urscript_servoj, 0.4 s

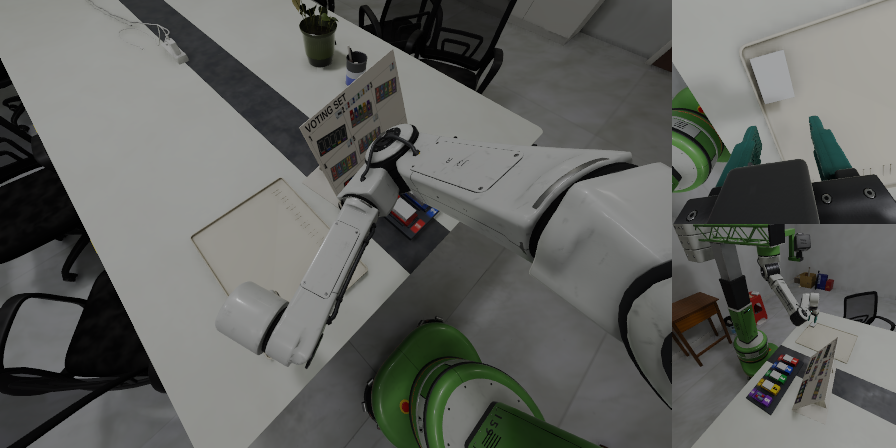R joints 27 58 -121 130 46 -90 28, 576 229 94, -1 0 -100, 99 -11 0, 56. Torso joints 508. Base. Head -42 65. Camera 487 155 657, 31 -28 -91, -67 -74 0
servoj([0.4754, 1.0042, -2.1194, 2.2633, 0.8095, -1.5766, 0.4938])
rq_move(104)
set_torso([0.508])
set_base([0.000, 0.000, 0.0000])
set_head([-0.7330, 1.1362])

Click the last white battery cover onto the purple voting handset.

servoj([0.3228, 0.9488, -2.0935, 2.0925, 0.7796, -1.5096, 0.4433])
set_torso([0.510])
set_base([0.000, 0.000, 0.0002])
set_head([-0.7333, 1.1341])
